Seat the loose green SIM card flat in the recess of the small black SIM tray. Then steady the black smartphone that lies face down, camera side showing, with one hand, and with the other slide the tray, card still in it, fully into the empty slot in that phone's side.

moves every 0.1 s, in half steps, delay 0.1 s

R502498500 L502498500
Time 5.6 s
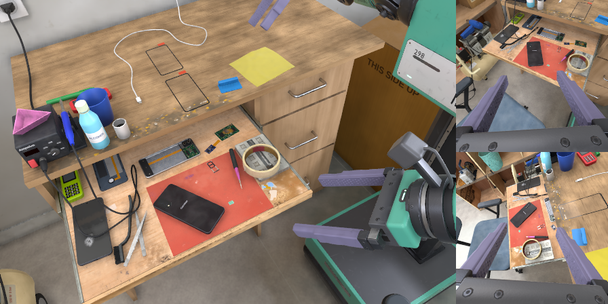C548 R507589414436564457477537590080e573600484 L520605315433559545552495585080e622605279

Re490508496
Re482518491
Re476524487
Re471526483
Re471526483
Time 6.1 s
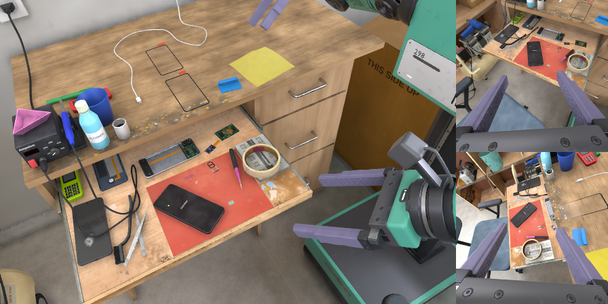C548 R507589414436564457477537590080e570603483 L520605315433559545552495585080e622605279

Re471524481
Re469524479
Re469524477
Re469524473
R500502498498502498460
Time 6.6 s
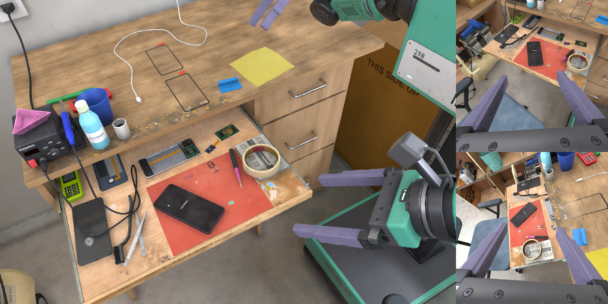C548 R507589414436564457477537590080e562610477 L520605315433559545552495585080e622605279

R498510494494504492460
R494520488487508484460
R487530482481512479461
R483536477479514473500
R483538473479516471500
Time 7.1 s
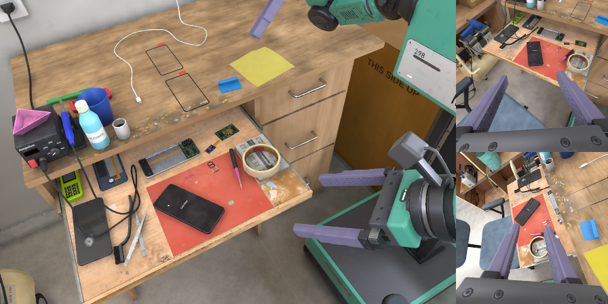C548 R505594411442567454489549586040e560612475 L520605315433559545552495585080e622605279

R485540470479516471500
R487540466479514471500
R489540462481512469500
R489542460485512466500
R488542454487512466500
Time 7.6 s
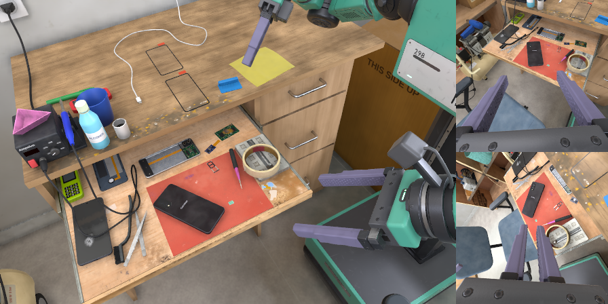C548 R500605402456574449516563576014e558611475 L520605315433559545552495585080e622605279

R488544450489512466500
R492542448491510466500
R496540448493508468500
R496540450497510470500e458454489
R496538452499510470500e451494466
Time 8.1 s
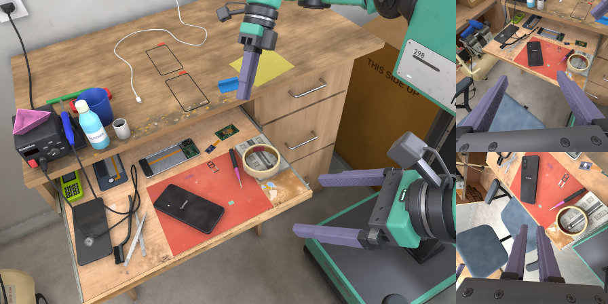C548 R497618389475581447543559568014e550599476 L520605315433559545552495585080e622605279

R496536450501510472500e448524448
R500540444507508472500e446536432
R502548440513510472500e445540416
R504554438517512471500
R504560440521514473500
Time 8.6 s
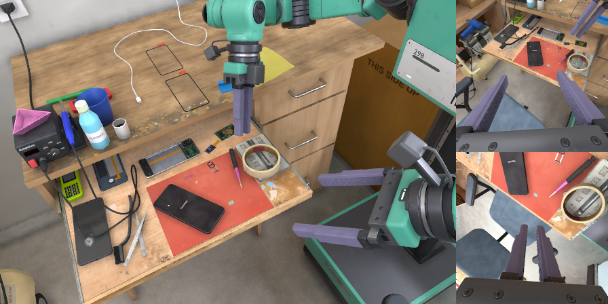C548 R496630374494589454564539566014e537604461 L520605316433559545552495585080e622605279

R502562446525516477500
R498564454527518483500
R493564462530520489500
R487566470530522495500
R479564479530524499500
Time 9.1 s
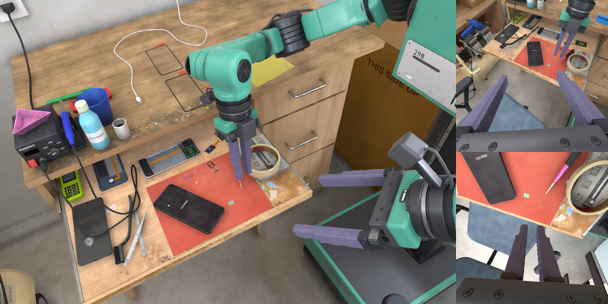C548 R495648361505597477579510561014e528608437 L520605315433559545552495585080e622605279

R473560485528524503500
R474550491524522505500
R480536495518516507500
R488520498510510506500
hold
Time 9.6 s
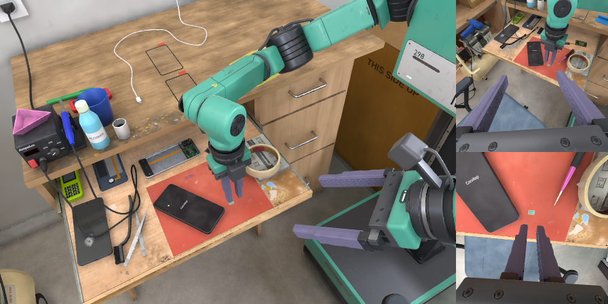C548 R489661357501600499589500546014e526607420 L520605315433559545552495585080e622605279

hold
hold
hold
hold
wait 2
R498506510
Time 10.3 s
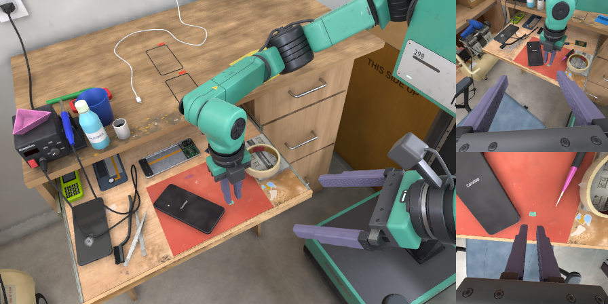C548 R489662357500600500589500545014e526607420 L520605315433559545552495585080e622605279

R497514516
R495522516
R494526514
R498524510
R500516504
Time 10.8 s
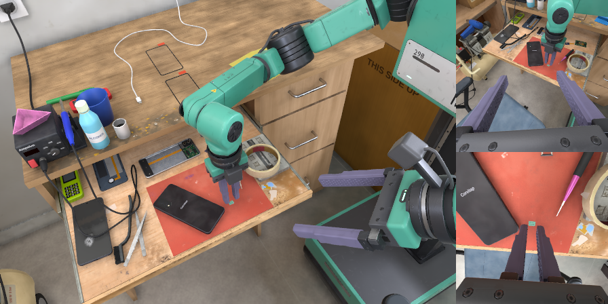C548 R487667360500600500589500545014e527608421 L520605315433559545552495585080e622605279

hold
R502500502
hold
hold
R502508502502502500500
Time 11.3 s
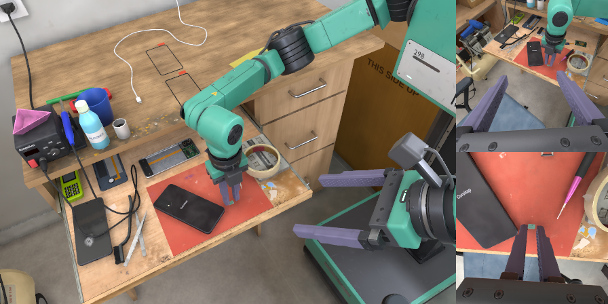C548 R487668361500600500589500545014e527609422 L520605315433559545552495585080e622605279

R500514500
R500512500
R500506502
R502504502
R502502502
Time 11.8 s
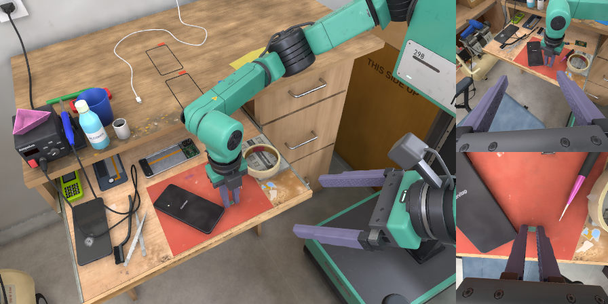C548 R487671361500600501590499544014e527609421 L520605315433559545552495585080e622605279

R502502502
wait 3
R502500504500498500500
R504500504500492500500
R504500506500486500500
R506500506500476500500
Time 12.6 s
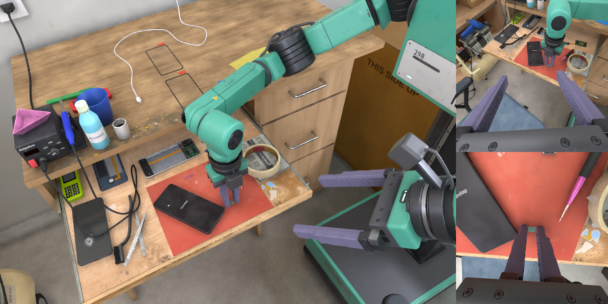C548 R487671361500600500588500547014e527609421 L520605315433559545552495585080e622605279

R506500506500468500500
R506500506500462500500
R506500508500462500500
R504500508500464500500
R504500506500468500500
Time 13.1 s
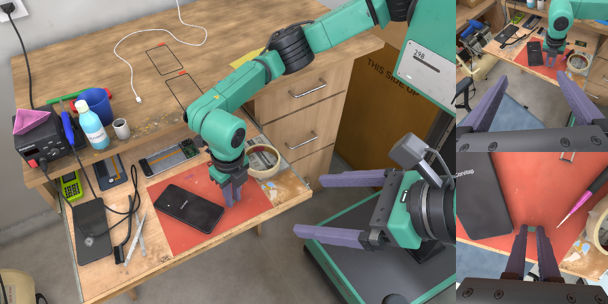C548 R489671361500600500572500570013e527609423 L520605315433559545552495585080e622605279

R502500504500478500500
R500500502500488500500
R498500500500482500500
R498500498500472502500
R498500496500468502500
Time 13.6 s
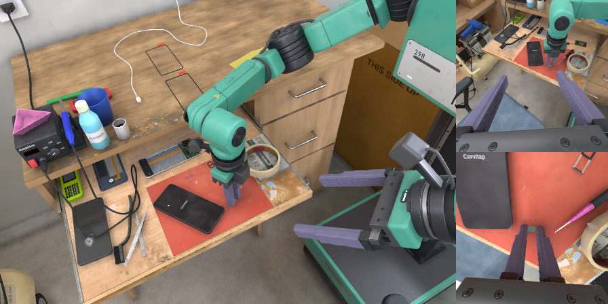C548 R489671362500600500555500583014e527609423 L520605315433559545552495585080e622605279

R498500496500466500500
R500500494500462500500
R500500494500462500500
R502500494500462500500
R502500494500462500500
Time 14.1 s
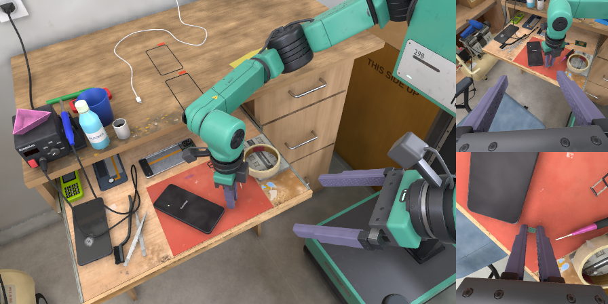C548 R488671361500600500526500597014e526607422 L520605315433559545552495585080e622605279

R500516504502500500500
R500502500500500500500
R500498502
hold
hold
R500494502500502500500
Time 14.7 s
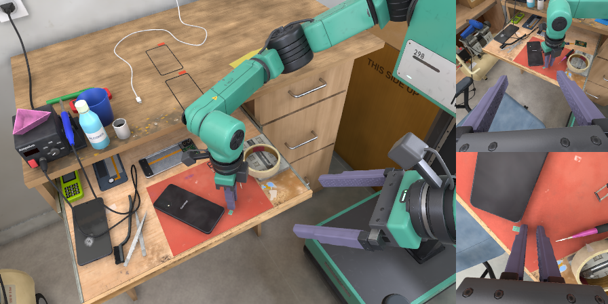C548 R488671360500600500521500598014e526607422 L520605315433559545552495585080e622605279

R500490500500506500500
R500484488500514500500
R497482478500518500500
R497486472500520500500
R497494476500518500500
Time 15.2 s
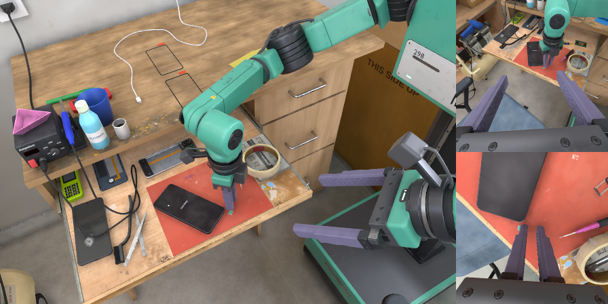C548 R487669358500600500530500595014e526606419 L520605315433559545552495585080e622605279

R500496486
R502498496
hold
hold
hold
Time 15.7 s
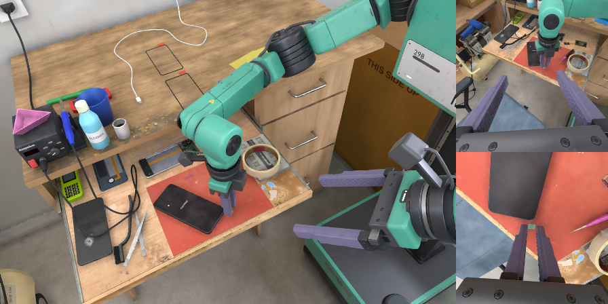C548 R487668354500600500537500593014e526605415 L520605315433559545552495585080e622605279

hold
R500508502
R500514500
R502514500
R502508500498500502500
R502504502
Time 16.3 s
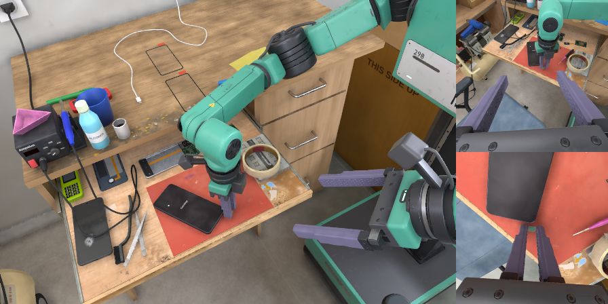C548 R487670354500600500537499593014e527606414 L520605315433559545552495585080e622605279

R502502502
hold
hold
hold
R500500500498498500500
R500500496496492500500
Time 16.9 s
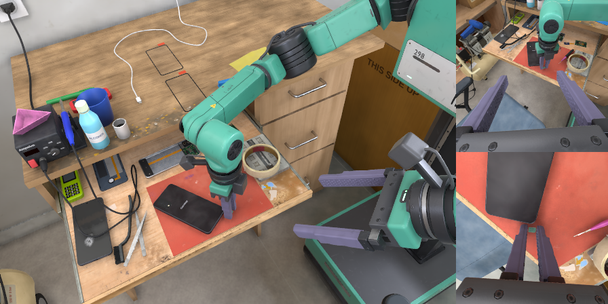C548 R487671354499600500537500593014e527606415 L520605315433559545552495585080e622605279

R498500492496486502500
R498500490498476502500
R498500490500468500500
R500500492500466500500
R500500494500466500500
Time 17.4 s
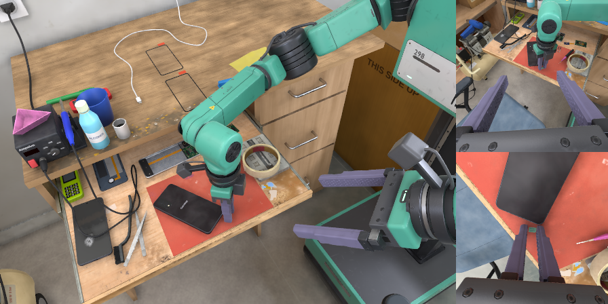C548 R486671351500600498518502598014e527605413 L520605315433559545552495585080e622605279

R502500494500466500500
R502500492500468500500
R502500492498468500500
R502500492498466500500
R504500492500466500500
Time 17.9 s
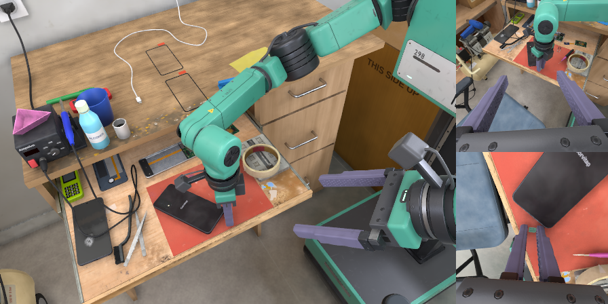C548 R486671349500600498487502599014e527604410 L520605315433559545552495585080e622605279

R504500492500466500500
R504500494500466500500
R506500494500468502500
R506500494498478500500
R506500494498488500500
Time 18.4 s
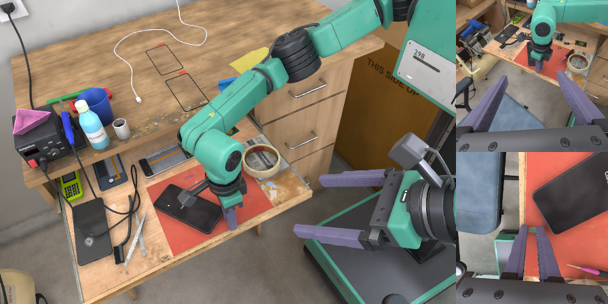C548 R487671347500600498458502591014e527603407 L520605315433559545552495585080e622605279

hold
hold
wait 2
R502500500
R502500498502502500500
R504500498502502502500
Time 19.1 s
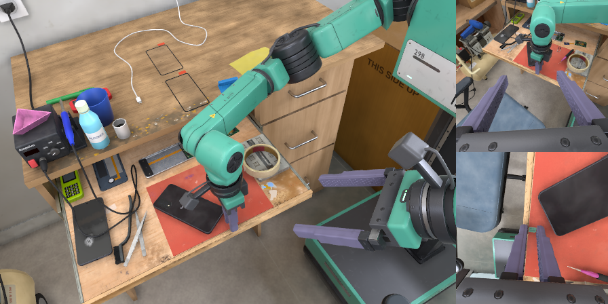C548 R487671346501600498455502589014e528603406 L520605315433559545552495585080e622605279

R504500498502502502500
hold
R502500500500500500500
R502498502
hold
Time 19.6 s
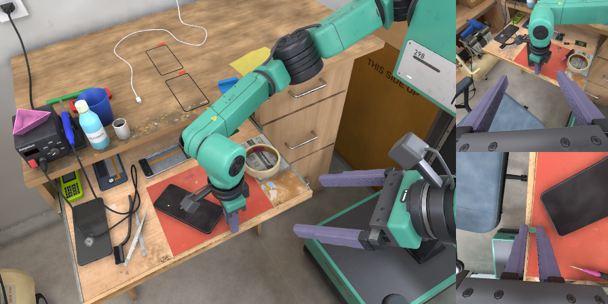C548 R488671345500600500456500590014e528602405 L520605315433559545552495585080e622605279

R502492502
R502488502500504500500
R502490502500528500500
R502496500500554500500
R504498498500576500500
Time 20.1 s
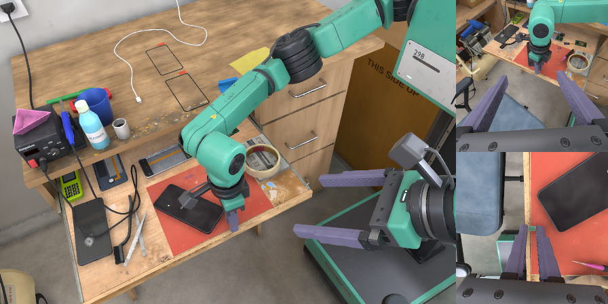C548 R488670345500600500469500595014e528602405 L520605315433559545552495585080e622605279

R504498496500590500500
R504498496500596500500
R504498496500596502500
R506498498500596502500
R506498498500596500500
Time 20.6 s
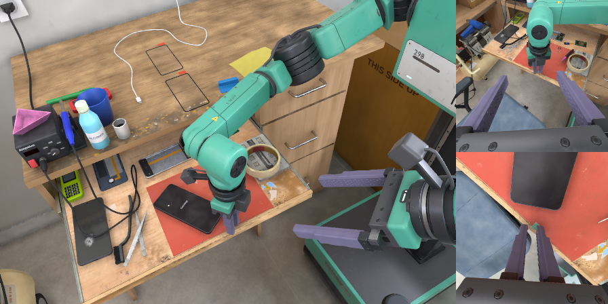C548 R488670343499600500549500587014e528602404 L520605315433559545552495585080e622605279

R504500498500586500500
R504498498500570500500
R504498500500540500500
hold
hold
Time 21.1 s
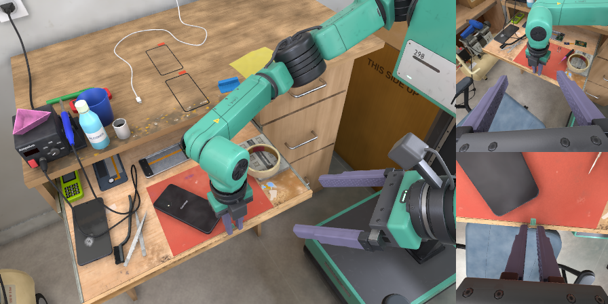C548 R489670342500600501590500544014e529602402 L520605315433559545552495585080e622605279

hold
hold
hold
R502498504
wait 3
R502500502498502500500
R504504500
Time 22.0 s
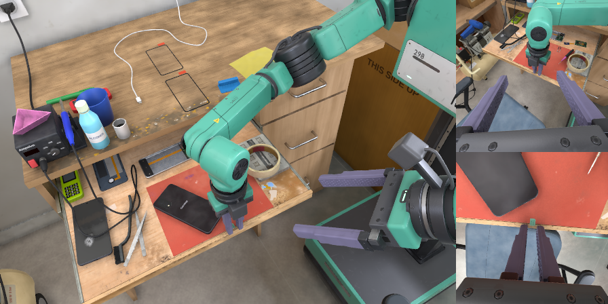C548 R489670342500600501589500545014e529603403 L520605315433559545552495585080e622605279

R502506500
R502504502
R502502502
R502502502
hold
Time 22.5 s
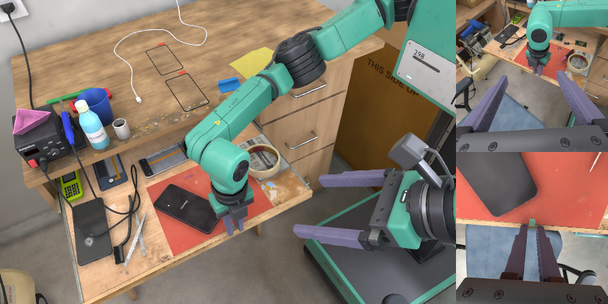C548 R489671342500600500590500544014e529603403 L520605315433559545552495585080e622605279

hold
R502500502500500500497
hold
hold
R500500502500500500497
hold
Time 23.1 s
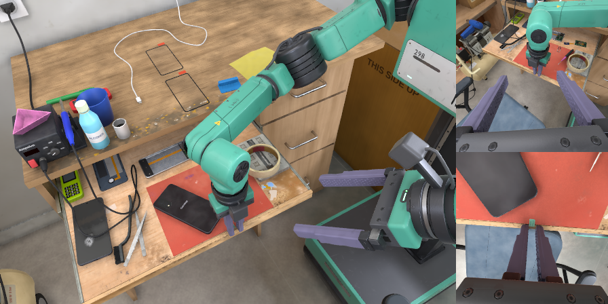C548 R489671342500600500590500544011e529603402 L520605315433559545552495585080e622605279

hold
R500498502
R500494502
R500488508500500500496
R501484518500498500497e497508518
R497482530500490500500
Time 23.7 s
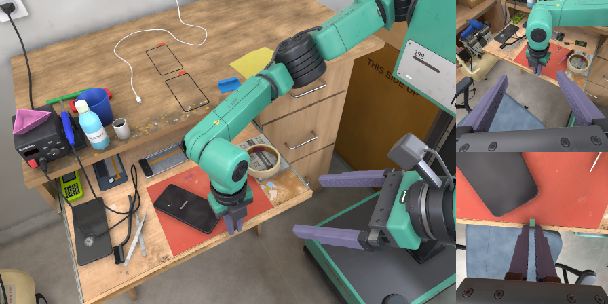C548 R489671343500600500590500544008e529603403 L520605315433559545552495585080e622605279

R493480542500478498500
R492482550502464494500
R490488556502448492500
R490492560500438490500
R490496564500434490500
